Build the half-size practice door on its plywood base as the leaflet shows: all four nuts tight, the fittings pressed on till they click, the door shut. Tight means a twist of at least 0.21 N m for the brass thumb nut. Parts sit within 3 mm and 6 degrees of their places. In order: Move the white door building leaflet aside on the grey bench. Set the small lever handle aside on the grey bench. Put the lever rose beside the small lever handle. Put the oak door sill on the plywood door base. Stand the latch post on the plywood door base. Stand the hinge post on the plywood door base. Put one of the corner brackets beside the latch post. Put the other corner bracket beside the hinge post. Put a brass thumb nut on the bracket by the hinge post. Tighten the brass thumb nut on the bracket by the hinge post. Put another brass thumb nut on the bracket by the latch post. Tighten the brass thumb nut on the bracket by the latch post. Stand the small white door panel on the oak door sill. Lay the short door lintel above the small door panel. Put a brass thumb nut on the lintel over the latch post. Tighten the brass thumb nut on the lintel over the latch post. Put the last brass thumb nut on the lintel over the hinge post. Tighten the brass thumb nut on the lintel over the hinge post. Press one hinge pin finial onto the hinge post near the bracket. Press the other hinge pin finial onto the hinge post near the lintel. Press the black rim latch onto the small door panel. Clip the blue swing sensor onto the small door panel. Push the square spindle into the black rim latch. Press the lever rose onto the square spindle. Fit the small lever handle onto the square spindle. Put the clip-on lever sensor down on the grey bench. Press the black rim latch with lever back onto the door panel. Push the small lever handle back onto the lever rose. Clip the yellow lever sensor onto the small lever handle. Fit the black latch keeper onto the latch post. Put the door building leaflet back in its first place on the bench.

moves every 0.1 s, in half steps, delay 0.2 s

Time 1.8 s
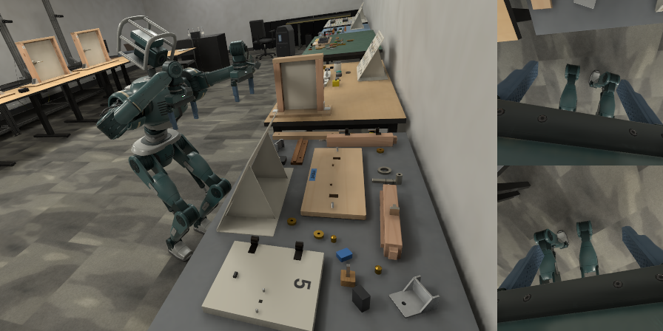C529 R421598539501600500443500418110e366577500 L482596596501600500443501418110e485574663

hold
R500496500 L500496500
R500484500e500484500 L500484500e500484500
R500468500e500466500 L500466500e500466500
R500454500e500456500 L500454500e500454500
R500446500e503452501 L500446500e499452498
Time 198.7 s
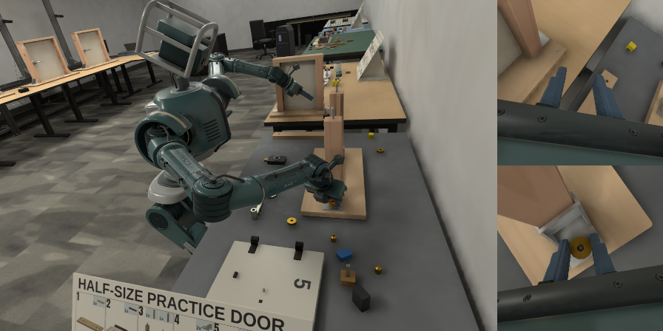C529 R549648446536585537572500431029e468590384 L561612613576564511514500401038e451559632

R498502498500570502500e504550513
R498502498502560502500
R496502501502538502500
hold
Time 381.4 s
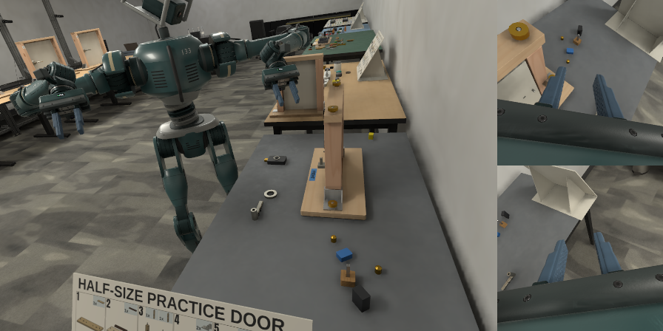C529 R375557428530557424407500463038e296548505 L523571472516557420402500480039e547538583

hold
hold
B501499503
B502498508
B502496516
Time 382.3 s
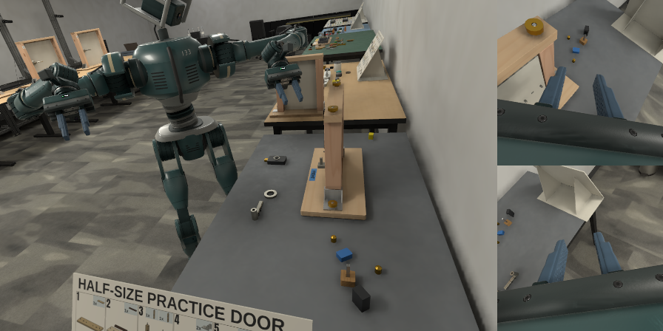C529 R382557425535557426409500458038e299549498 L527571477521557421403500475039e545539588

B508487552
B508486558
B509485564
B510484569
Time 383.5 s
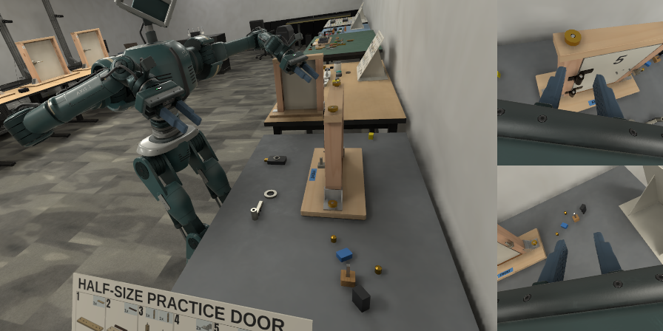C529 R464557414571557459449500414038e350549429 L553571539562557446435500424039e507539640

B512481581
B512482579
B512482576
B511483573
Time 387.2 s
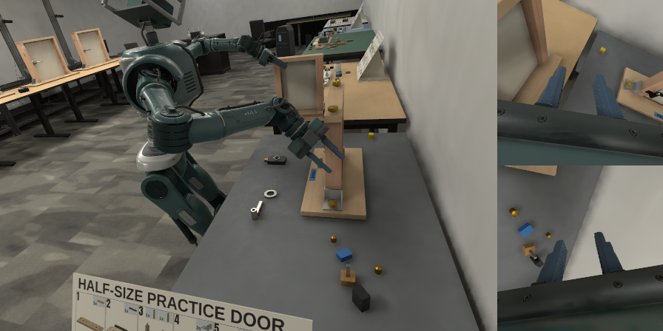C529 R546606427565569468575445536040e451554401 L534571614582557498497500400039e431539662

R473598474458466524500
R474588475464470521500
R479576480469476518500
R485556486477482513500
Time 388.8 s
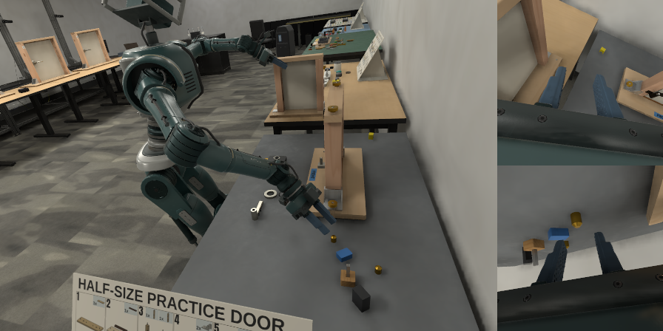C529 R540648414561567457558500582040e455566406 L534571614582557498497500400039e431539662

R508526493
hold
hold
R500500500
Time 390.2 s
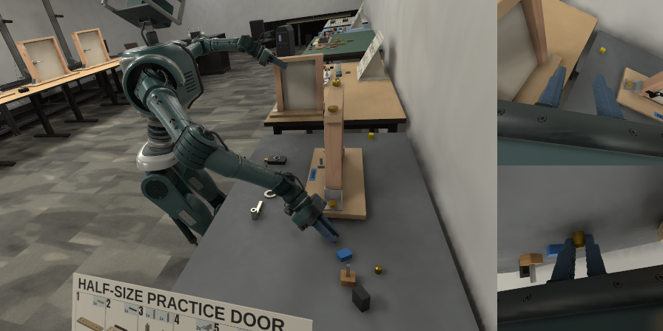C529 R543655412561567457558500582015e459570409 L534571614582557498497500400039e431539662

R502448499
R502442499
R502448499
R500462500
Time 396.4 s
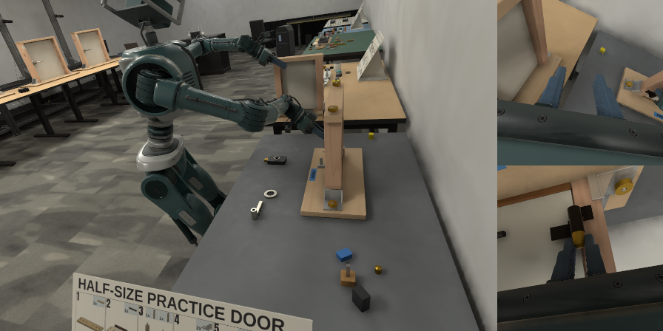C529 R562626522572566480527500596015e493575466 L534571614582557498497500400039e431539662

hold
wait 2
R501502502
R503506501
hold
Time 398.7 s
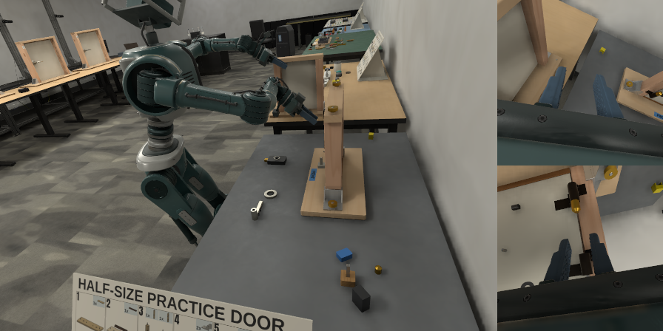C529 R551607525572566480527499596027e496567463 L534571614582557498497500400039e431539662

hold
R500500500
hold
R500502500
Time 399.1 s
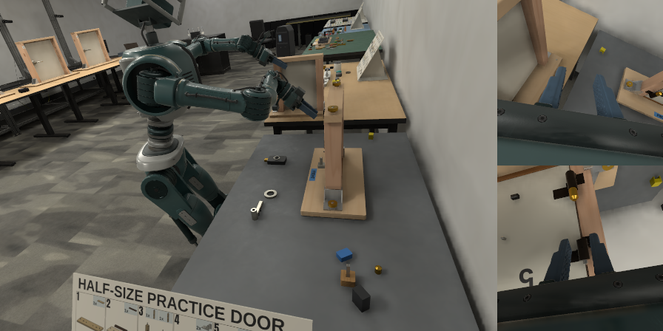C529 R551602525572567480527500596027e496565463 L534571614582557498497500400039e431539662

R500510500e500508500 L500510500e500510500
R500526500e500524500 L500526500e500526500
R500542500e500538500 L500542500e500538500
R500552500e498546501 L500550500e500544500
R500544500e498542501 L500544500e500540500
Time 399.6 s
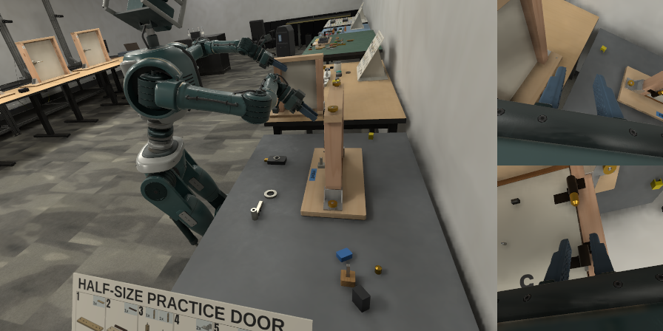C529 R551606525572567480527500596027e496567463 L534575614582557498497500400039e431542662

R500534500e500536500 L500534500e500534500
R500534500e500534500 L500534500e500536500
R500534500e500534500 L500534500e500536500
R500524500e502528499 L500526500e500530500
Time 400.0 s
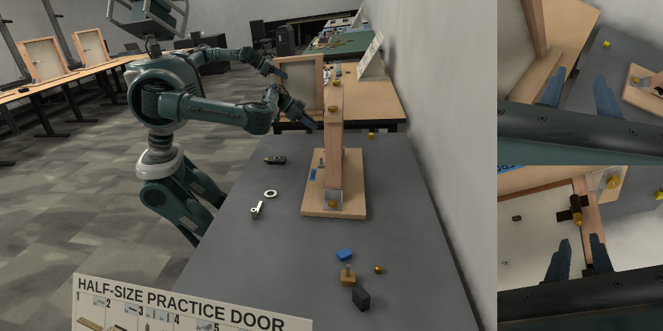C529 R551616525572567480527500596027e496576463 L534584614582557498497500400039e431550662

Re503516501 Le500518500
L500500500
hold
hold
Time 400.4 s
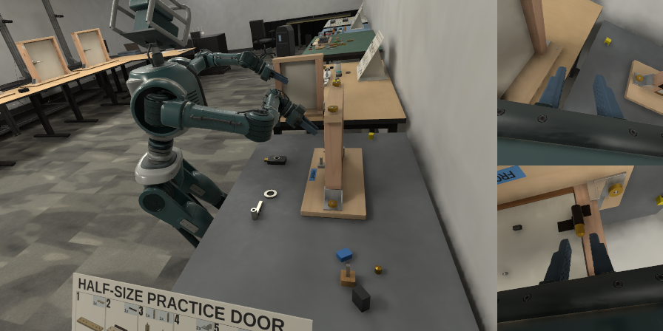C529 R551619525572566480527500596027e496582463 L534588614582557498497500400039e431557662

hold
R491502484501502502513
R481502467501506502500
R471502445501510502500
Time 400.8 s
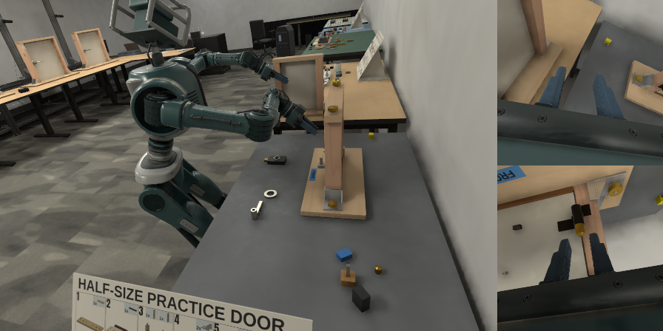C529 R551620525572567480527500596027e496582463 L534588614582557498497500400039e431557662

R461502428501512502500
R452502412501514502500
R446502404499516503500
R444502401500518504500
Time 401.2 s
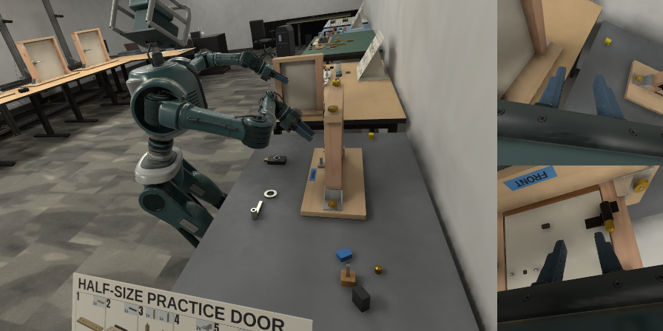C529 R544620512569568476534499594040e494583453 L534588614582557498497500400039e431557662

R444502398502518503500
R444502398501518502500
R444502398499518503500
R447502399499518503500
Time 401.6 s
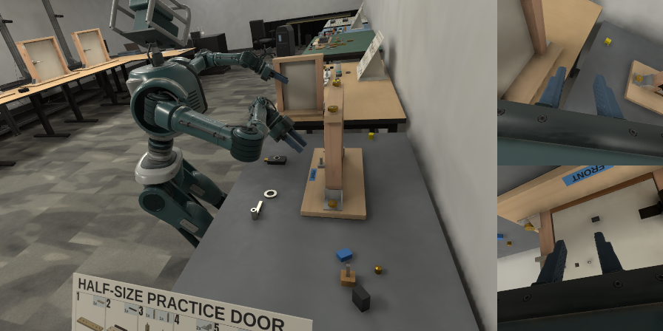C529 R532620491565569468546499589040e487584436 L534588614582557498497500400039e431557662

R452504396499518503500
R464508392498518501500
R474510390498520501500
R491514388501520502500
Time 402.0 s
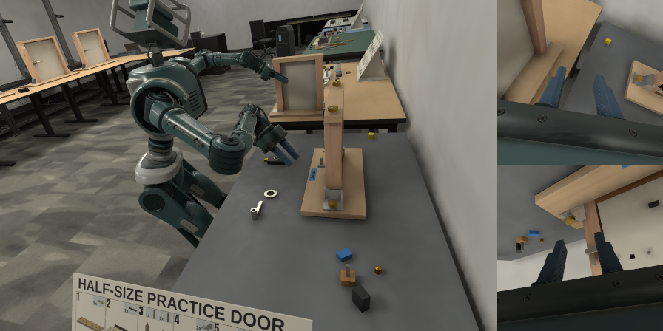C529 R521621468559570460557499582040e475582419 L534588614582557498497500400039e431557662

R506518389501520502500
R524522392498520501500
R538524398497520499500
R548526403497518499500
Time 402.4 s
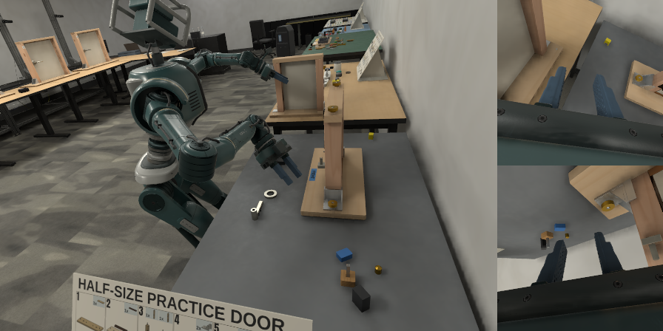C529 R520624444552571452568500573040e459577406 L534588614582557498497500400039e431557662

R556526408499516498500
R562528412499516498500
R563528413497516499500e519502510
R564528415497516499500
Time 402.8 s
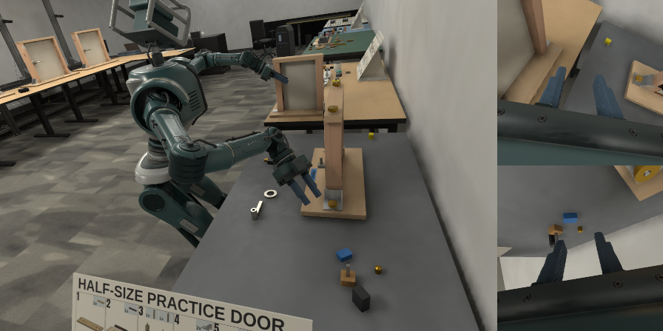C529 R531630423545570444577500563040e454575403 L534588614582557498497500400039e431557662

R564526415499516498500
R564528415499516498500
R564526418496516498500
R557524426496514498500
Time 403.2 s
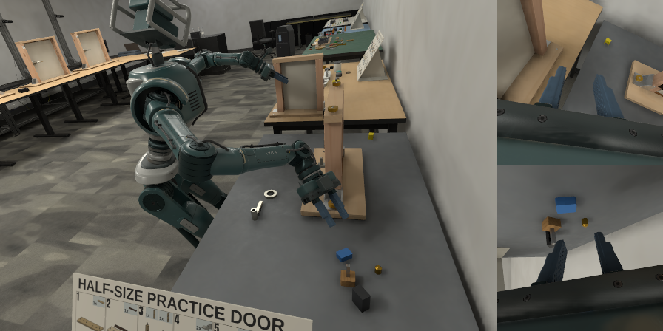C529 R545636404538569438585501553040e459577405 L534588614582557498497500400039e431557662

R549520437499510498500
R539514455499508498500
R527508471
R514504488499502498500
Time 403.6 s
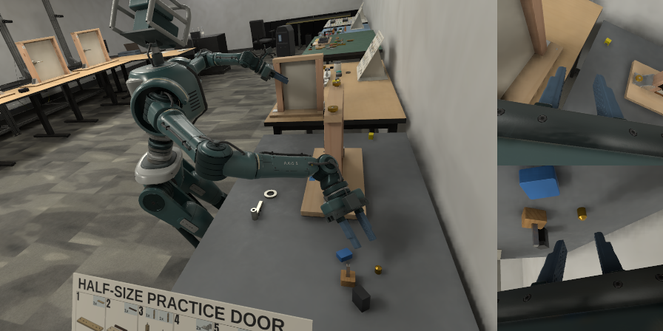C529 R556641388532568434590500544040e467581412 L534588614582557498497500400039e431557662

hold
hold
R501500502
R502502499
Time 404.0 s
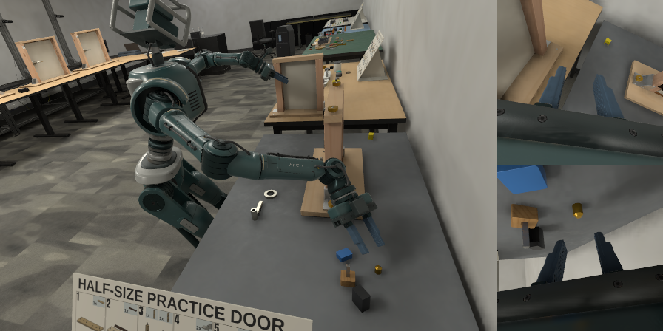C529 R559642386531567433591500542040e470582415 L534588614582557498497500400039e431557662

R506516494
R510534490498500501500
R513546486
R512550481
R508544482499498498500
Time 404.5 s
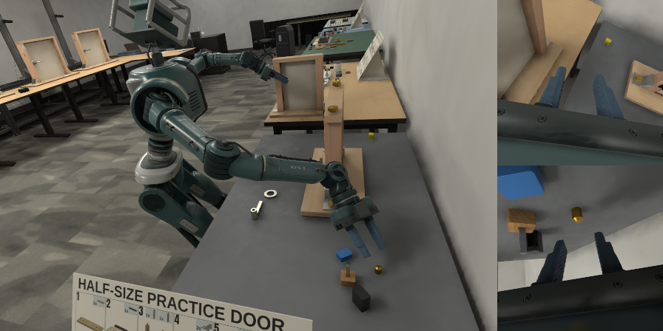C529 R560645385531567433591500542040e472584417 L534588614582557498497500400039e431557662

R505534485
R502520492
hold
hold
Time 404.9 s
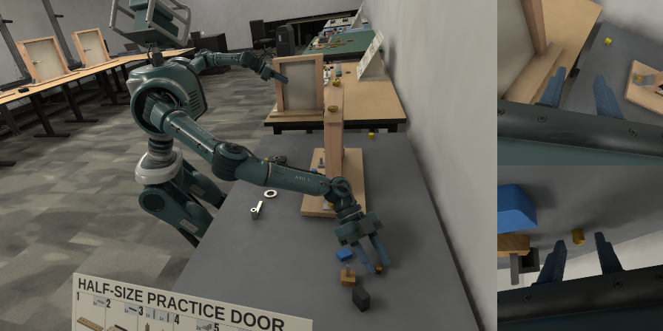C529 R562655381532567433590500543040e475589423 L534588614582557498497500400039e431557662

R500498500500500500460
hold
hold
hold
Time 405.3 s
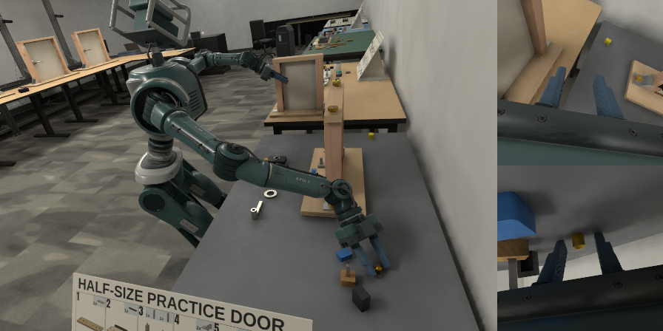C529 R562656381532567433590500543035e475589423 L534588614582557498497500400039e431557662

hold
hold
hold
hold
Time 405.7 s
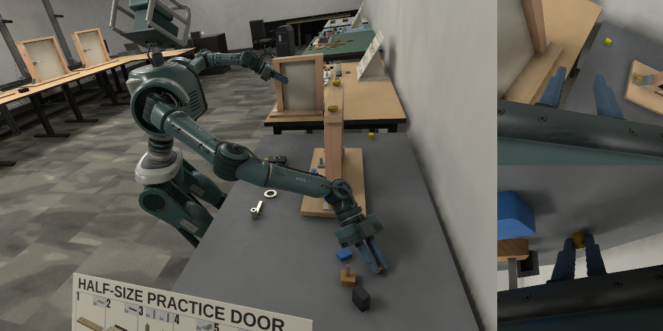C529 R562656381532567433590500543015e476589423 L534588614582557498497500400039e431557662

R500486500
R500468500
R500448500
R494438506
R473438518e469458453
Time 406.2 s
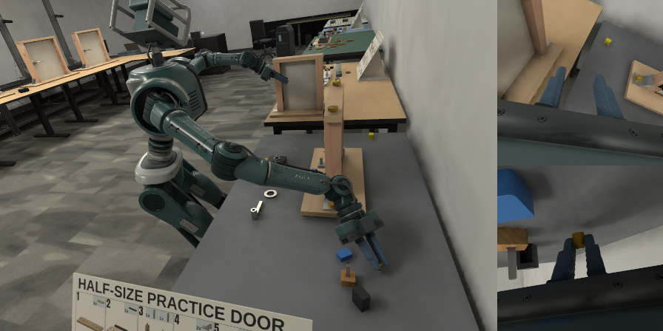C529 R562651381532567433590500543015e475588422 L534588614582557498497500400039e431557662

R451444530e453460446
R431456540
R421466547
R417472552
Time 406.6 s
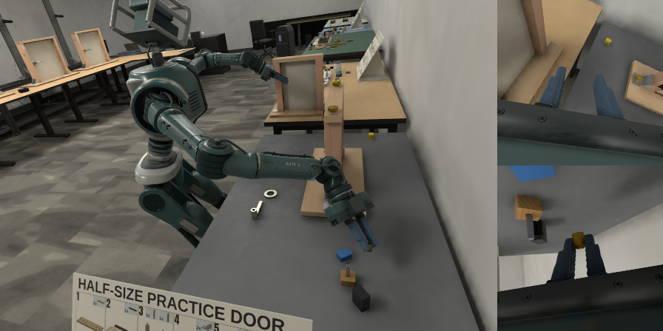C529 R555638386533566433590500543015e468580412 L534588614582557498497500400039e431557662

R417472552
R419472551501502502500
R420474550
R429476545
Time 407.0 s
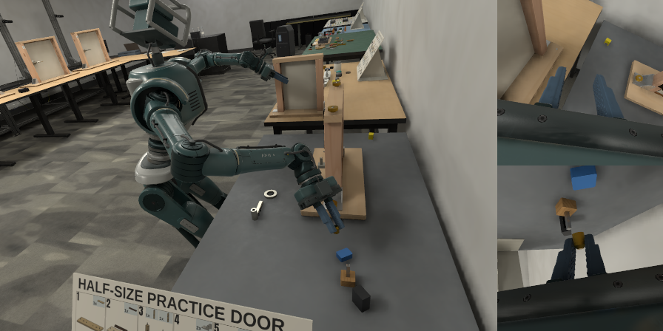C529 R537631397533566433590500544015e455575403 L534588614582557498497500400039e431557662

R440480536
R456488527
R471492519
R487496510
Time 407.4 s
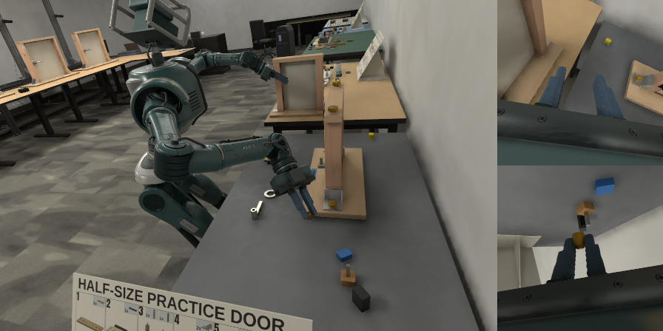C529 R523626406532567433590500543015e447571399 L534588614582557498497500400039e431557662

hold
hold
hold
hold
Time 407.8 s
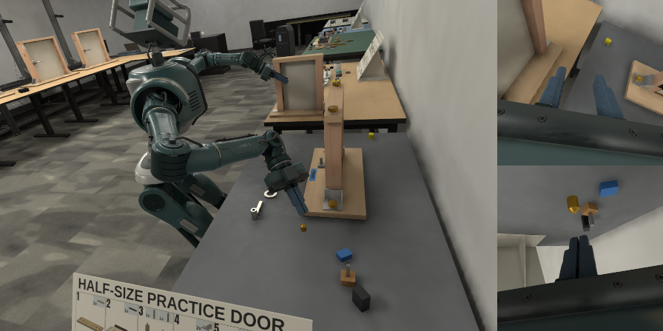C529 R520625407532567432590501543000e446570399 L534588614582557498497500400039e431557662

R500500500500500500540
hold
hold
hold
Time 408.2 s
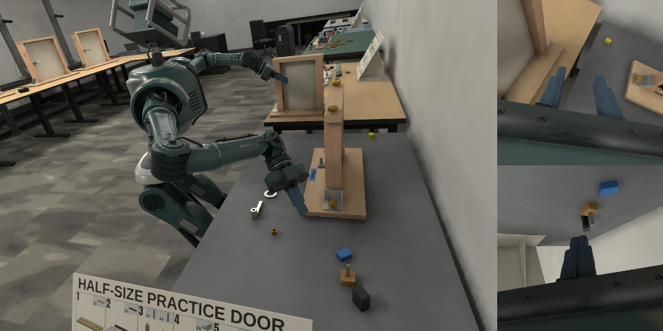C529 R520625407532567433590501543004e446571399 L534588614582557498497500400039e431557662

hold
hold
hold
hold
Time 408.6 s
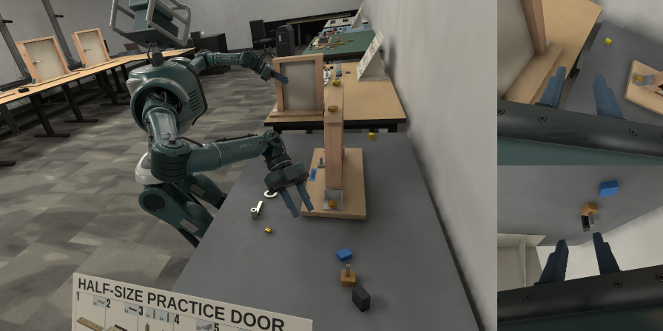C529 R520625407532567433590501543040e446571399 L534588614582557498497500400039e431557662

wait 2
R512506493
R528512484
R546520476
R560526468
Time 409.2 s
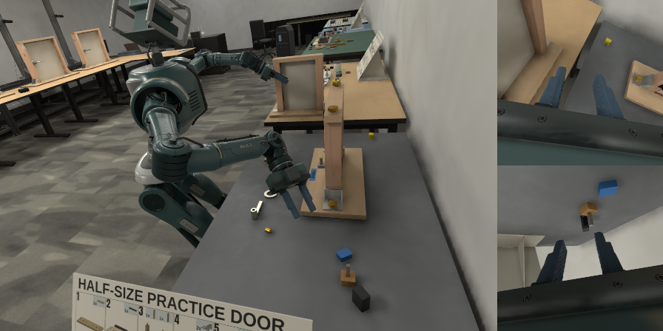C529 R522626406532567432590500543040e446571399 L534588614582557498497500400039e431557662

R575530462
R584534457
R587534455e555520531
R584534454e558518536
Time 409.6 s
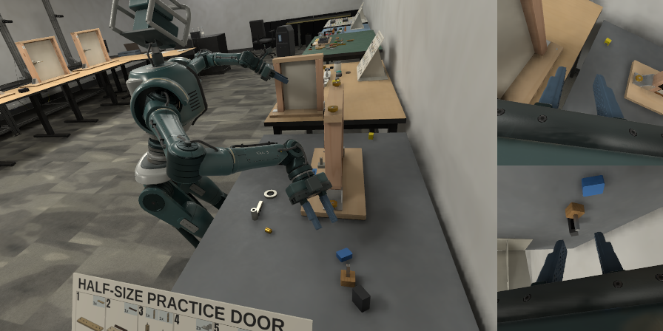C529 R536632399531567432591501542040e453574402 L534588614582557498497500400039e431557662

R577530461
R566526467
R548518475
R532510484
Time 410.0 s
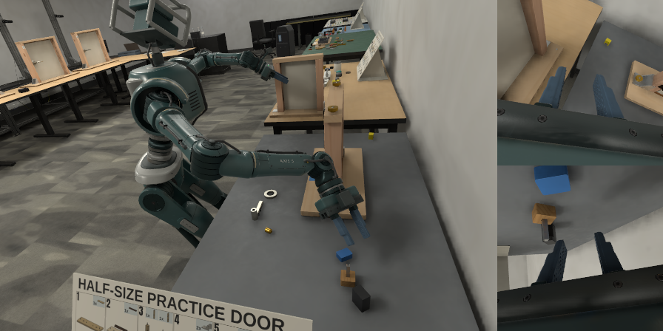C529 R553639390531567433591501542040e465579410 L534588614582557498497500400039e431557662

R516504491
R506502499502500499500
hold
hold
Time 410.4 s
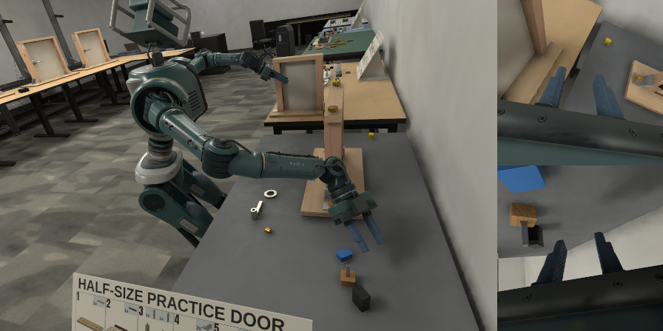C529 R559641386531567433590501543040e470582415 L534588614582557498497500400039e431557662

R482500505505500504500
R463498512512498509500
R441494518522498515500
R421494527530498520500
